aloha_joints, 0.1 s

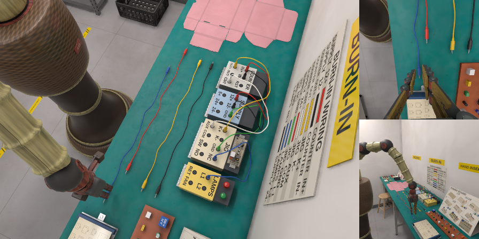R joints 55 54 19 79 -2 26 53, 401 -530 63, -1 -2 -100, 97 -26 0, 19. Torso joints 406. Base. Camera 711 -587 895, -8 38 -92, 99 11 -5
[0.953, 0.947, 0.340, 1.372, -0.042, 0.462, 0.918, 0.14, 0.406, 0.000, 0.000, 0.000]

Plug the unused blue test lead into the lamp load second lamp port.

[0.953, 0.953, 0.328, 1.380, -0.045, 0.458, 0.922, 0.14, 0.406, 0.000, 0.000, 0.000]
